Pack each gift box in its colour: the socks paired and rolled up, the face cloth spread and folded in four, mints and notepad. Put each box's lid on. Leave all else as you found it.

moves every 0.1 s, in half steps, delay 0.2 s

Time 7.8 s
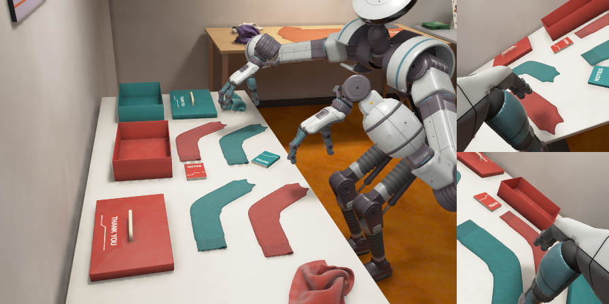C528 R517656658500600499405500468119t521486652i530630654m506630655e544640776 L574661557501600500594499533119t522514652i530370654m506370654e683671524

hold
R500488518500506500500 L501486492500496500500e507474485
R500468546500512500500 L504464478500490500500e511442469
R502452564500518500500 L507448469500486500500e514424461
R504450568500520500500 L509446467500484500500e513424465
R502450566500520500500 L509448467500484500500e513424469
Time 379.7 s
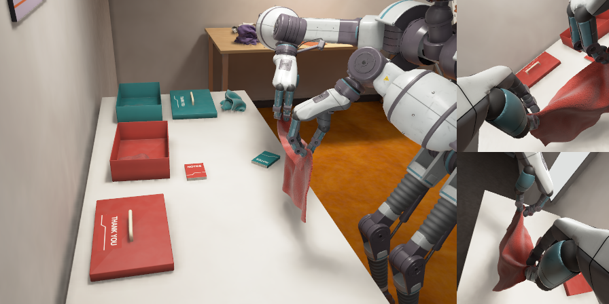C528 R546618543501600500473500404000t524550652i529571654m506567653e547585681 L556623495500600500600500507001t521450652i530429654m506429654e661604418

hold
R494512501 L496512498
R490526501500498502500 L490526497500498500500
R488534501 L488532497500498502500
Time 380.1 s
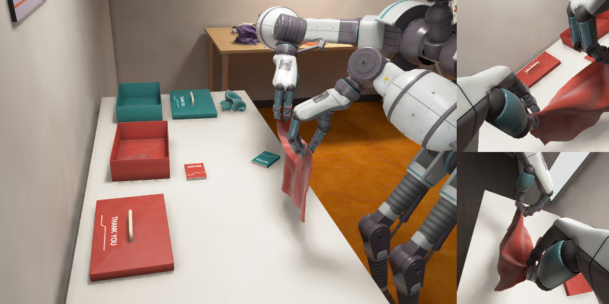C528 R546619543500600500473500404000t524550652i529571654m506567653e547585681 L556624495500600500600500507001t521450652i530429654m506429654e661605418

R486532501 L490530499
R488530501500498500500 L492530497498498502500e506506501
R486530499 L490530497
R478532498500498500500 L479530494500498502500
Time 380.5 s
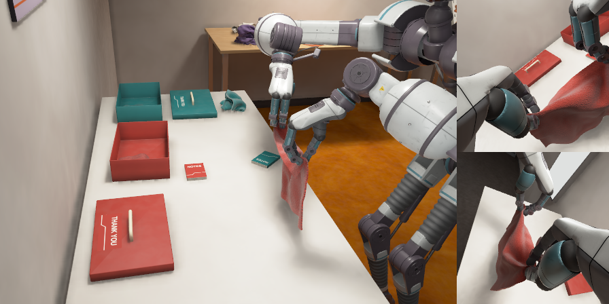C528 R543625543500600500474500404000t524550652i529571654m506567653e547588681 L554630494499600500600501508001t521450652i530429654m506429654e661607419

R471534495 L471534493500498502500
R465532493500498500500 L467530491500498504500
R465534493500498500500 L467532493
R465532495500498500500 L469532493
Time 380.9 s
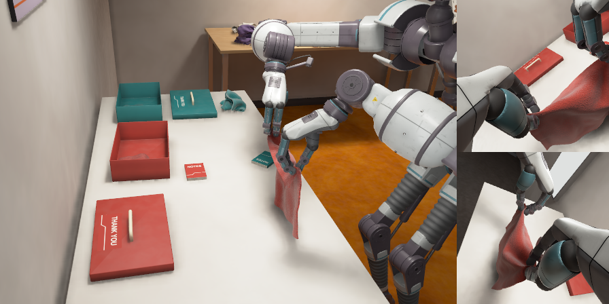C528 R538632542500600500475500403000t524550652i529571654m506567653e548591681 L549637493498600500600502509001t521450652i530429654m506428654e661610420

R467532495500498500500 L469530493498498504500
R467532495500498500500e497510492 L469530491
R467534493500496502500e497508492 L467532493500500504500
R465532493 L467532493500500504500
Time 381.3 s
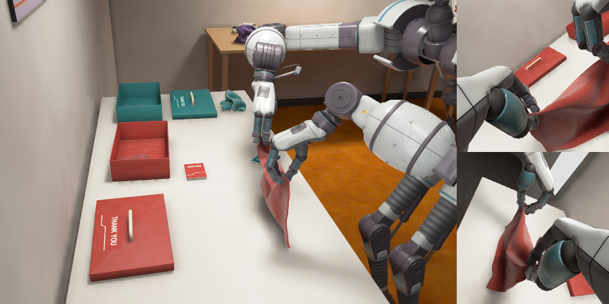C528 R531639541501600500477500403000t524550652i529571654m506567653e547595679 L542644491496600499599504510001t521450652i530429654m506428654e658614422

R463532493498498500500 L467530491500498504500
R463534493500498500500 L467532493498498504500
R463534493500498500500 L467532495498498504500e489512509
R463532493500496500500 L467532493501498506500
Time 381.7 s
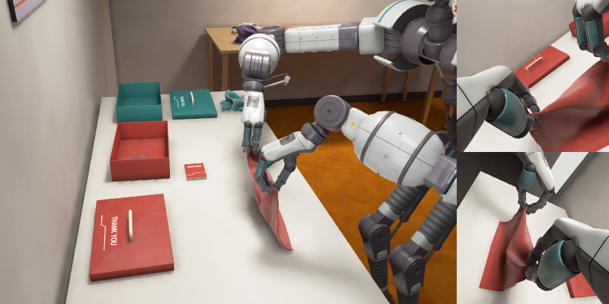C528 R523647540500600500479500402000t524550652i529571654m506567653e547597677 L535651489494600500599506511001t521450652i530428654m506428654e656617424

R463532493 L467530491501498506500
R465534493 L467532493498498504500
R463534493500498502500 L467530493498498504500
R463534495498496502500 L467532493500498504500
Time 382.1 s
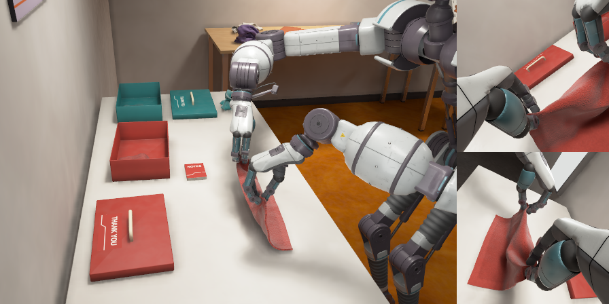C528 R515654538500600500481500402000t524550652i529571654m506567653e546601674 L527658488491600499599509512001t521450652i530428654m506428654e654621426

R463534493498496500500 L467532493500498504500
R463532493500498500500e494510480 L467530493498498504500
R463530493500498500500e494506478 L467528493499498506500
R461530494500496502500 L467530493
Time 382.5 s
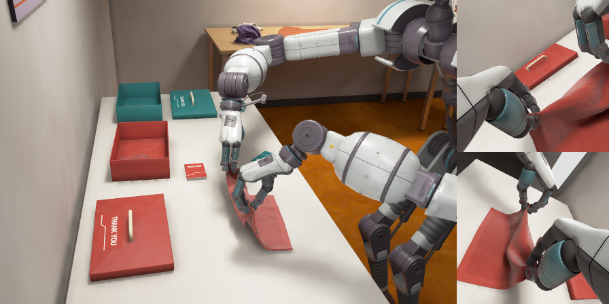C528 R507661537500600500483500401000t524550652i529571654m506567653e546605670 L520665486489599499598511514001t521450652i530428654m506428654e650625429

R461530494500496502500 L467528493498498504500
R463532493500496500500 L467530493498498504500e485512511
R463530491500496500500 L467528495501498506500e485510511
R461532494 L467526493
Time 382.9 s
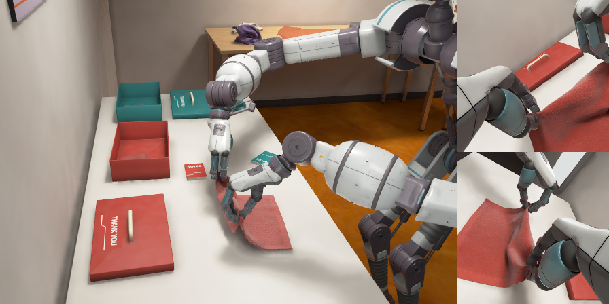C528 R498668535500600500486500401000t524550652i529571654m506567653e545607665 L513671485486599498598514515001t520450652i530428654m506428654e647628432

R465530493500498502500 L469526495500500504500
R480520496 L482518496
hold
hold
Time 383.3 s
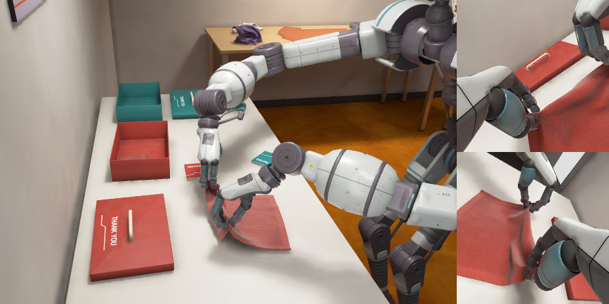C528 R491675534500600500488500401000t524550652i529571654m506567653e544611659 L506677483484599498597517515001t520450652i530428654m506428654e644631435

hold
L500500500
hold
hold
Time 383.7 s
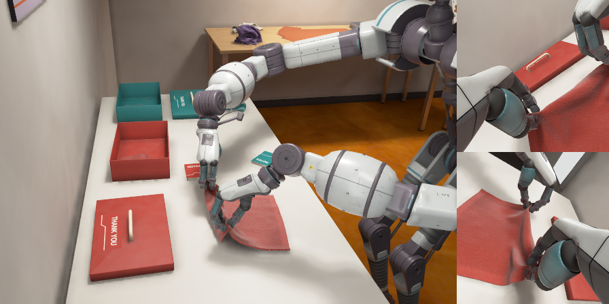C528 R491674534500600500488500401000t524550652i529571654m506567653e544611658 L506677483483599498597517515001t520450652i530428654m506428654e643631435

L498500500
hold
hold
hold
hold
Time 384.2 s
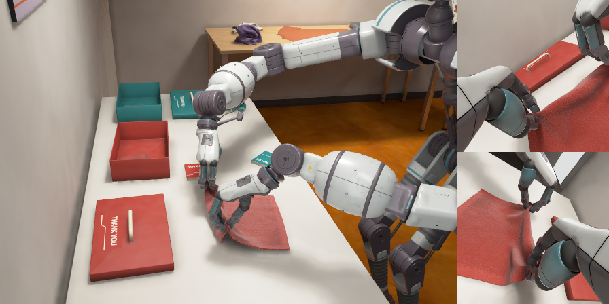C528 R491675534500600500488500401000t524550652i529571654m506567653e544611658 L505677483483599498597517515001t520450652i530428654m506428654e643631435

R500506500500498498500 L502508500499500506500
R500514500500496498500 L504514500497500512500
R500518500500496500500 L506518499497500516500
R500516500 L506516499497500516500
R502516500500498500500 L506518501497500516500
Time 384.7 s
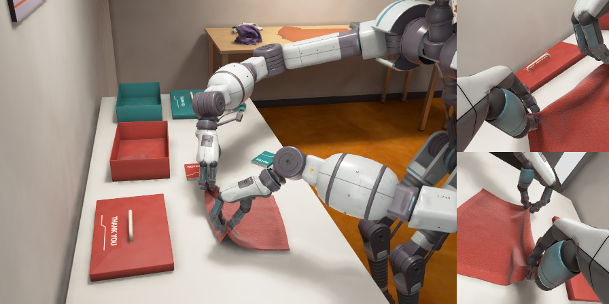C528 R490676534500600500489500401000t524550652i529571654m506567653e544612658 L505679483479598497597521515001t520450652i530428654m506428654e645633435

R502518500500496500500 L506518503497500514500
R502518502500496500500 L506518501499500510500
R502516502 L508516501
R504516502500498500500e500502502 L508516501
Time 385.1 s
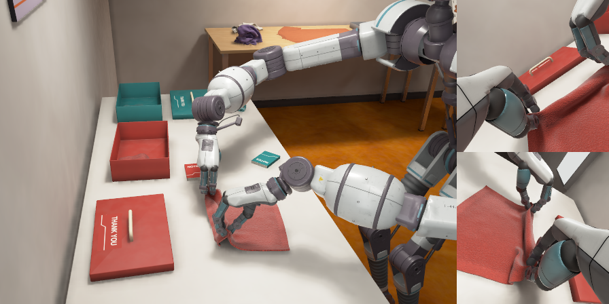C528 R491680534500600500491500400000t524550652i529571654m506567653e545614657 L506682483468595495593533515001t520449651i530428654m506428654e651638436

R504516502500496500500e500502500 L508514501e506500497
R504516504500496500500 L510514501
R502514502500496500500 L508512501
R496514500 L498512498501500494500
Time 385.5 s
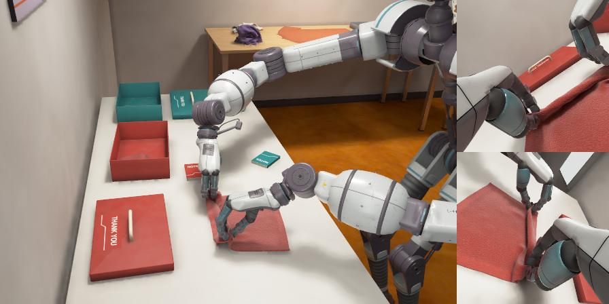C528 R491684534500600500493500400000t524550652i529571654m506567653e545615657 L508686484466594495593534515001t520449651i530428654m506428654e654640436

R488506497500498500500 L484506495501500490500
R484504497500498500500 L477500494501500488500
R482504498500498500500 L478500496503500488500
R484504497500498500500 L478500496503500488500
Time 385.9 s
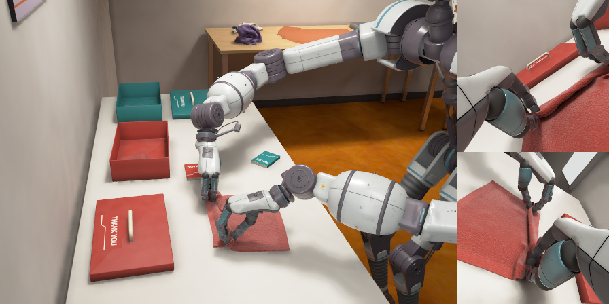C528 R491686534500600500496500400000t524550652i529571654m506567653e545616656 L508688483469595495594531515001t520449651i530428654m506428654e652639436

R484502497500498500500 L480500496501500490500
R484502497500496500500 L480500496501500490500
R484502497 L480500496501500490500
R490502499t499507498i500492498m501500500 L486500497501500492500t502491497i499509497m500505498
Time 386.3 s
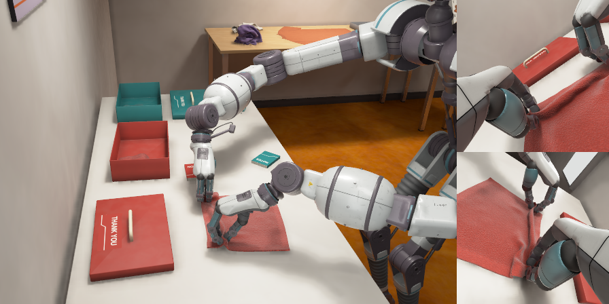C528 R487687534500600500497500400000t524550652i529571654m506567653e545617653 L503688482478597497596522515001t520450652i530428654m506428654e645637438

Rt498499500i500498499m500504501 L494500499t501500500i499503499m500501499
Rt498493502i500503500m500507502 L498498500t501508501i500498500m500498500
R500498502t497493502i500502500m500505502 Lm500499500
Rt498490501i500506500m500506501 L498498500500500498500t501511501i500494500m500495500
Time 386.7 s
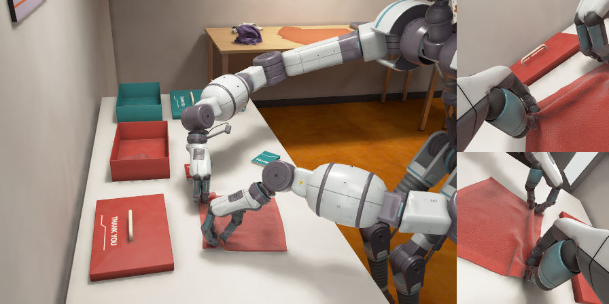C528 R484687534500600500498500400000t524549652i530571655m506568653e544617651 L500688482484599498597517515002t520450652i530428654m505428654e640635439

R498500504t499497500i500502500m500502500 Lt500504501i500497500m500498500
Rt500496500i500504500m500504500 L496500498t500505500i500496500m500495500
Rt500499500i500501500m500501500 Lt500501500m500498500
R502500500t500496500i500504500m500504500 L498498500500500498500t500505500i500495500m500495500
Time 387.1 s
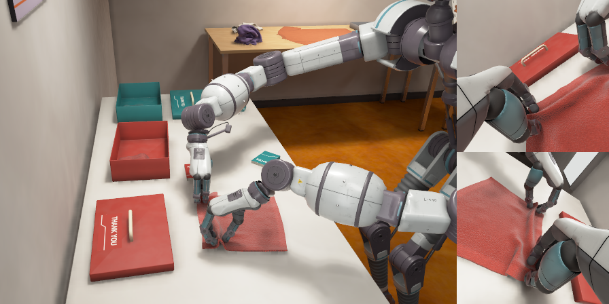C528 R484687534500600500498500400015t521540653i530575654m506575655e544617651 L500688482484599498598516515016t521461653i530424654m505424654e640634439

R502500502t500499500i500501500m500501500 L498498500t500502500i500498500m500498500
Rt500496500i500504500m500504500 Lt500505500i500496500m500495500
R498500502t500499500i500501500m500501500 L498502500t500502500i500498500m500498500
R500498502t500495500i500505500m500505500 L498500500502498498500t500505500i500495500m500495500
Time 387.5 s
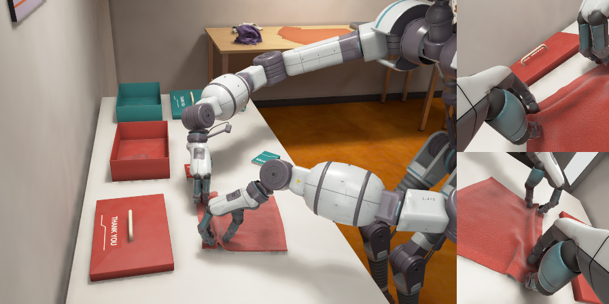C528 R485687534500600500498500400020t521538653i530578654m506578655e545617651 L500688482485599498598515515024t521464653i530420654m505420654e639634439

R500496502t500493500i500507500m500507500 L498498498t500507500i500493500m500493500
R500486502500506500500t501491500i500508500m500508500 L496486496500500496500t500508500i500492500m500492500
R502474502500512500500t501500500i500500501m500500499e495478516 L496474496501500492500
R502466502500516500500t500499500i500501500m500501500 L496464496501498490500
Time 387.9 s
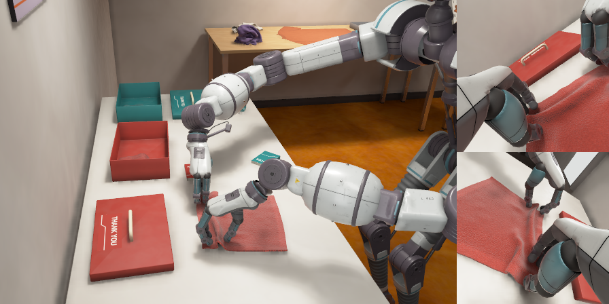C528 R484686535500600500498500400030t521533653i530583654m506583655e545617652 L499688482486599498598514516034t521469653i530415654m505415654e638634440

R502466504500516500500t500498500i500502500m500503500 L497466494501498490500e482472496
R502468502500516500500t500496500 L496468496501498492500e482472496
R502472502500514500500i500503500 L496468496501498492500
R502482502500508500500 L498482498
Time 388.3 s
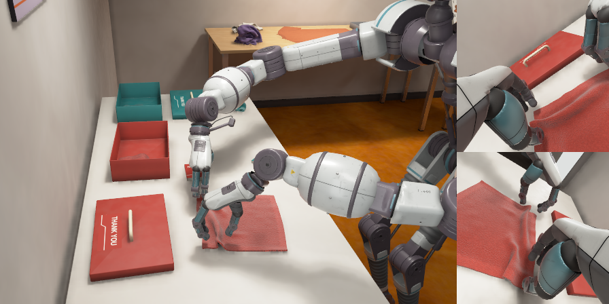C528 R485680535500600500488500401036t521530653i530586655m506587654e544613656 L499681481493600499598507517044t521474653i530410654m505409654e635629439

hold
hold
hold
hold
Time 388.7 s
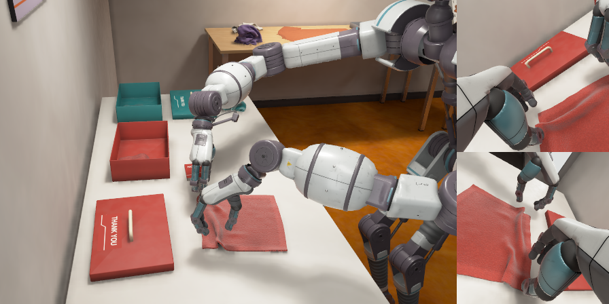C528 R485676536500600500481500402042t521527653i530589655m506589655e544610658 L498677480496600499598504518045t521474653i530410654m505409654e632626439

hold
hold
L502500502
hold
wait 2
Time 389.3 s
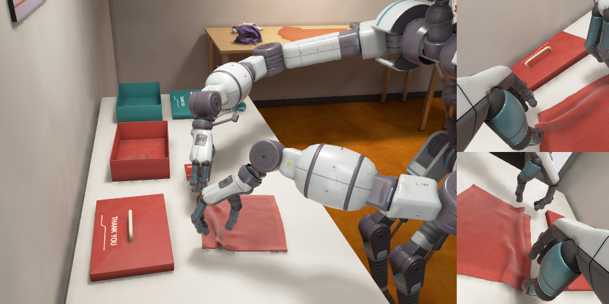C528 R485676536500600500481500402042t521527653i530589655m506589655e544610658 L498677480496600499598504518045t521474653i530410654m505409654e632626439

R500500500500514500500 L498500500500502498500
R500500500502526500500 L498502502502504496500
R502500500502530500500 L498502502501504494500
R504502500502532500500 L498502502501504494500
R502502502504532498500 L496502502499504494500
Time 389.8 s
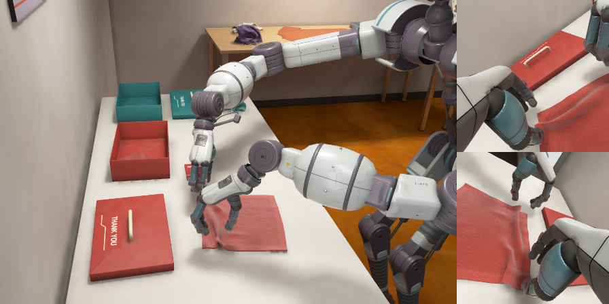C528 R485676536501600501472501404042t521527653i530589655m506589655e544610659 L498677481498600500599502516045t521474653i530410654m505409654e632626439

R500500502504530498500e498490502 L496502502499504494500i500501500m500501500
R500500502502530500500 L496502502502504496500
R502502502502530500500 L498502502502504496500
R504502500504530500500 L498502502499502494500t500499500
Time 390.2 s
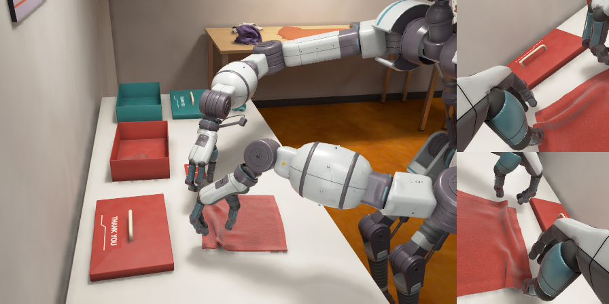C528 R486676536503600503451504413042t521527653i530589655m506589655e544608660 L498678481502600500599498513044t521474653i530410654m505410654e629625440

R502500500504530500500 L498502502499502494500
R500502502502532500500 L498504502501504494500t501497500i500501500
R502502502502532500500e497500490 L498504502502504496500t500499500i500500501
R502504500504530498500 L496504502502504496500
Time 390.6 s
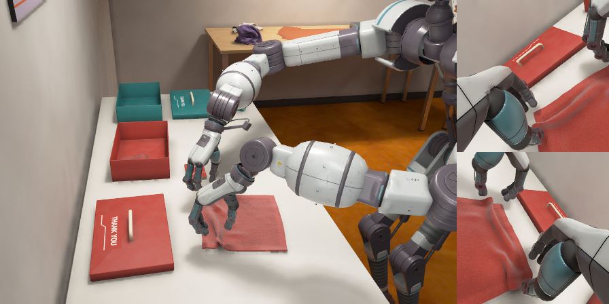C528 R487676536504600504432506427042t521527653i530589655m506589655e544609659 L498678482506600500599494511043t521474653i530411654m505410654e627624441

R502506500504530496500 L498506502500504496500t500501500
R502510500504530496500 L498508500500502496500i500500499
R500510500504530496500 L498510500499502494500
R500510500502532496500 L498510502499502494500
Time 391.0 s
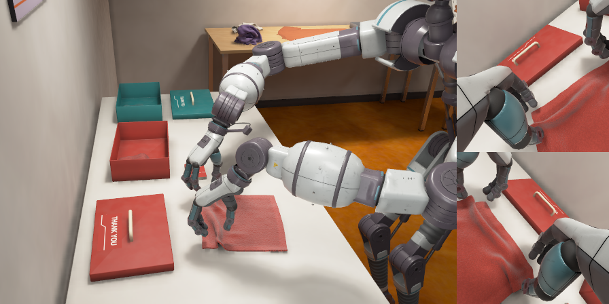C528 R487677536508600504417509445042t521527653i530589655m506589655e543610657 L497680482510600501599490508042t521473653i530410655m505410654e626624442

R502510502502532496500e496502480 L498508502500502496500
R502510502504530496500 L500508502502504496500
R500506502504530496500 L500508502502504496500
R500510502504530496500 L498510500500502496500
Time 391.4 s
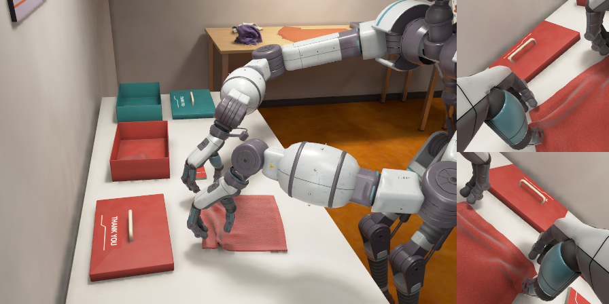C528 R487680537512599503407513466042t521527653i530589655m506589655e543611653 L497682483514599501599486506043t521473653i530411654m505410654e624624444

R502510500504528496500 L498510500500502496500
R502506500502518498500
hold
R500498500
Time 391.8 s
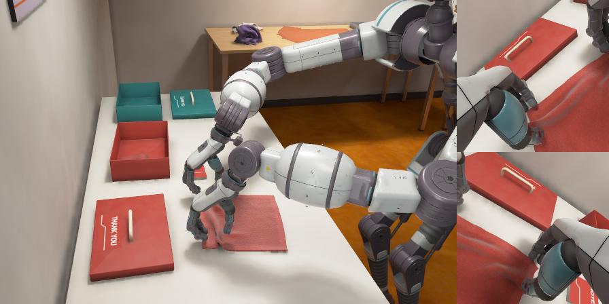C528 R488682537517599502402517488042t521527653i530589655m506589655e542613648 L497683483517599501598483504043t521473653i530411654m505410654e622624445

hold
L500502500
R502508500 L500508500
R502514500 L500514500
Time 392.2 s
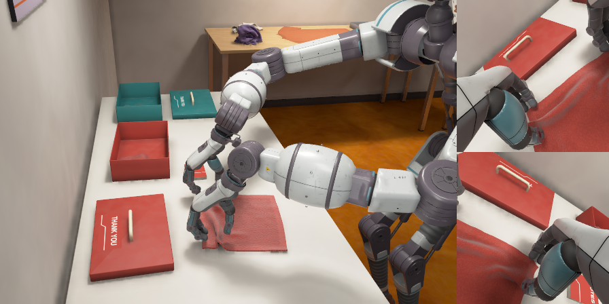C528 R488682537517599501402517491042t521527653i530589655m506589655e542613648 L497684483517599501598483504043t521473653i530411654m505410654e622624445

R504518500 L500516500
R504516500 L500514500
R504518500 L500514500
R504516500 L498514498
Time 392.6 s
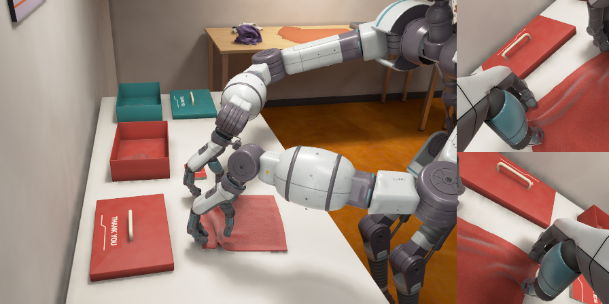C528 R488684537517599502402517491042t521527653i530589655m506589655e543614648 L497686483517598501598483504043t521473653i530411654m505410654e622625446

R498510500 L492508499
R492504501 L488502497
R488504501e497494494 L484502497
R486504501e497492494 L482502498
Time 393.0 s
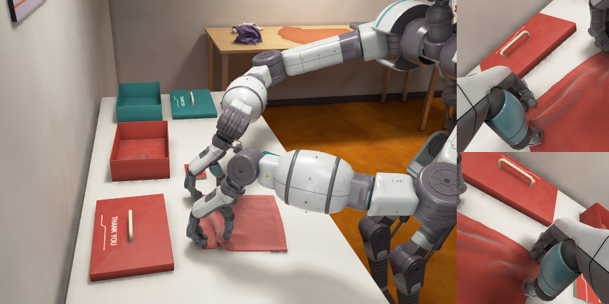C528 R489687537517599501402517491042t521527653i530589654m506589654e543616647 L497688483517599501598483504042t521473653i530411654m505411654e622626446

R486504501 L482500498i500500501
R486504501 L484502499
R486504501i500502501 L484502499m501500501
R486504501i500503501 L482502498
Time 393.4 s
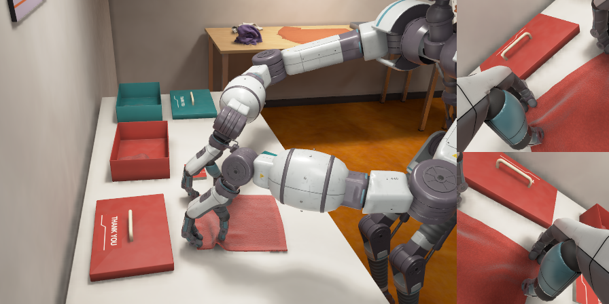C528 R486687537517599502402517491041t521527653i530587654m506589654e543615646 L493689482517598501598483504042t521473653i530411655m505411654e618626449

R486504501 L482502496
R488504503 L484502497i500498500
R494500503499502510500i501504501 L492500501499498510500
R500498502500504520500 L502496502498498522500
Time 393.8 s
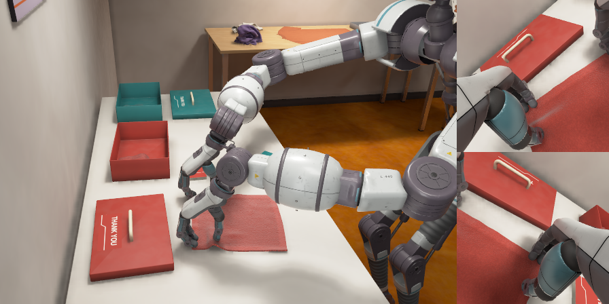C528 R483687537517599501402517491041t521527653i530587655m506589654e543615645 L489688482517599501598483504042t521473653i530412655m506411655e616625452

R508494499498506526500i500503500 L508494499498498526500e547516466
R508492497498506526500 L508490499500498526500e543512470
R506496499499502516500i500500499 L506496501501500516500i500501500
Ri500498500 L500498502501500506500
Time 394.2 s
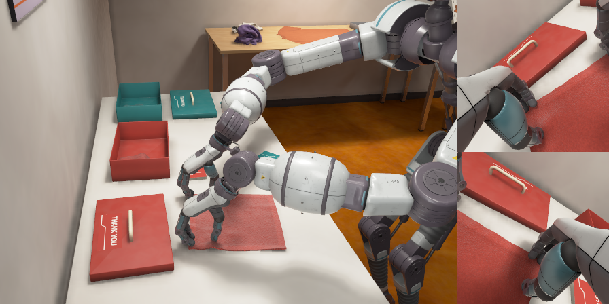C528 R483686537504600500400504493043t521527653i530591655m506589654e543616648 L488688482505600500600495505043t521473653i530410655m506411655e621627447

Ri500498500 L498502500
R498502500
hold
hold
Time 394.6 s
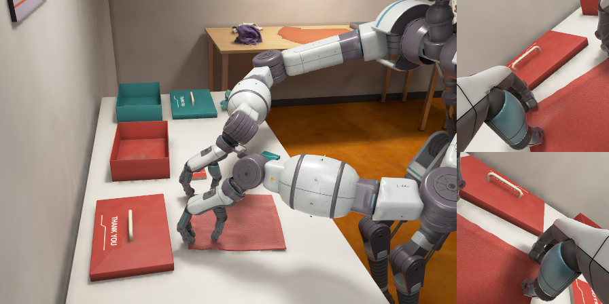C528 R483686537497600500400497494042t521527653i530589655m506589654e544616649 L489687482497600500600503505042t521473653i530411655m506411655e625629445

R502498500
R500498500 L502500498
R500498500
hold
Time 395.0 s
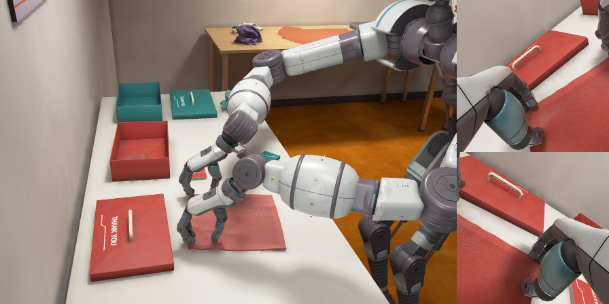C528 R483686537497600500400497494042t521527653i530589655m506589654e544616649 L489687482497600500600503505042t521473653i530411655m506411655e625629445

hold
hold
R498504498 L498504500i500499500
R496508496t500499500i500501500m500501500 L496506500t500501501m499499500
R494510497 L494508501
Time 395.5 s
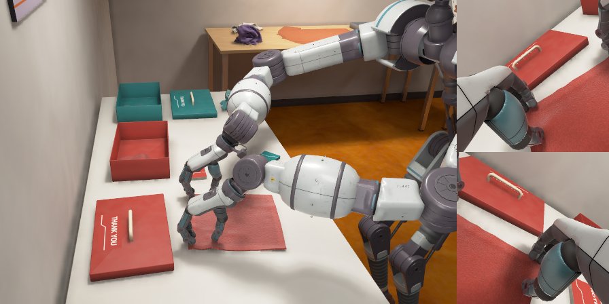C528 R483686537497600500400497494042t521527653i530589655m506589654e544616648 L489687482497600500600503505042t521473653i530411655m506411655e625629445

R494508499 L494508501t500501500
R496508498 L496508500
R500506498 L498508500
R502506500 L500508500
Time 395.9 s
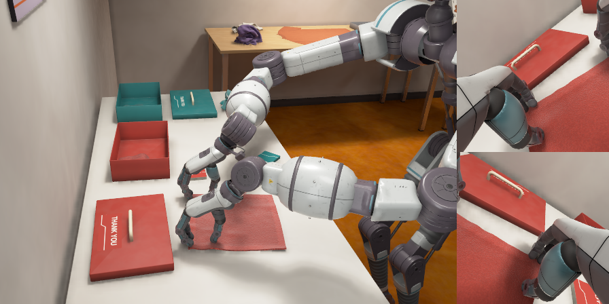C528 R482687536498600500400498494044t521526653i530590655m506590654e544617648 L488689482497600500600503505044t521474654i530410655m505410655e625629446

R500508500e498496500 L500508500
hold
hold
Lm501500499
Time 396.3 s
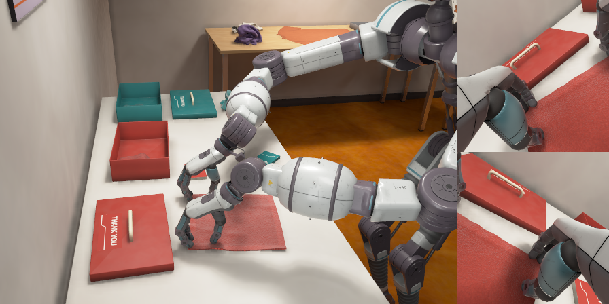C528 R482688536497600500400497494044t521526653i530590655m506590654e544617647 L488690482497600500600503505044t521474653i530410655m505410655e624630447

Rt500499500 Lt501500500
R500506502t500501500i500498500m500498500 Lt501498501i500502500m500501500
R502506502t500503500i500497500m500499500 L502506500t501496500i500503500
Rt501507499i500494499m500498499 Lt501491499i500506499m500503500
R502506500t501514498i500491498m500496499 L504506500t501485497i500510498m500506499
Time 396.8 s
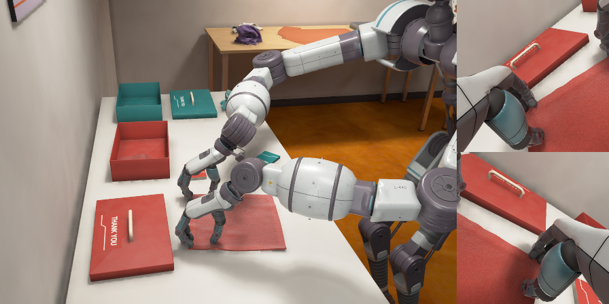C528 R482688536498600500400498494042t521527653i530590655m506589654e544617647 L488690482498600500600502505043t521474653i530411655m506410654e624630447

R502506500t501518496i500489497m500494498 Lt501483496i500511497m500507498
R502504500t501515497i500491498m500494499 L502504500t501486497i500509498m500507498
R504504502t501510498i500493499m500495500 L502502500t501491498i500506499m500505499
Rm500496500 L504502500m500504500
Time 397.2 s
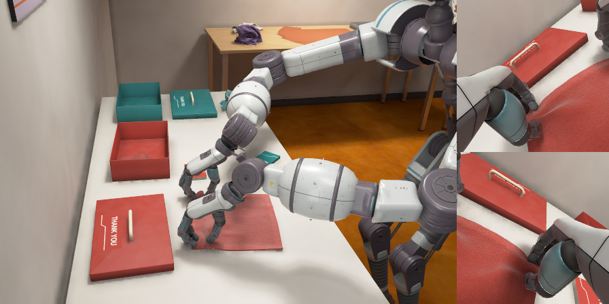C528 R483688536498600500400498494020t522542651i530579652m506584653e544617647 L489690482497600500600502505019t522458650i530422652m506417653e625630446

R504502500t500505499i500495499m500496500 L504500500t500498500i500503500m500503500
R504502500t500503500m500497500 L504500500
R504502500t500500501i500498500 L504502500t499501501
R504502500 L504502500t499502501i500500501m500501501
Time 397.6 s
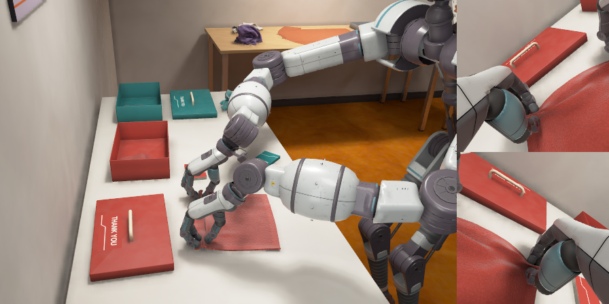C528 R484689536497600500400497494007t523549649i530574652m506579653e544617648 L490690482497600500600503505008t523453650i530426652m506422653e626630446

Rt499497501i500500501 L504500500t499503502
R502502500t499495502m500499501 Lt499504502i500499501
Rt499494502i500501501 Lt499504502
Rt499495502 Lm500501501
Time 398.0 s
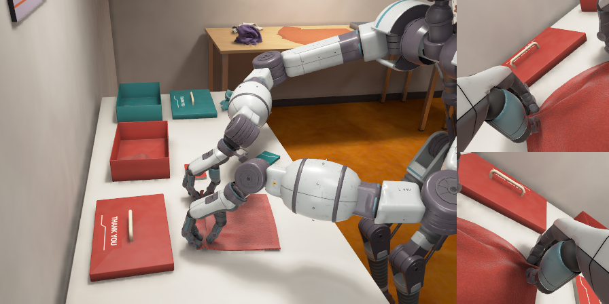C528 R484688536497600500400497494008t523547650i530574653m506578653e544617648 L490690482497600500600503505010t522455651i530426653m506423653e627630445

Ri500501501 Lt500503501i500499501
Rt500496501 Lt500503501
L500504500
Lm500501500
R502504500t500497501
Rt500498501 L502504500t500501501i500501500m500502500
R502504500t500497501i500502501 Lt500499500m500501500
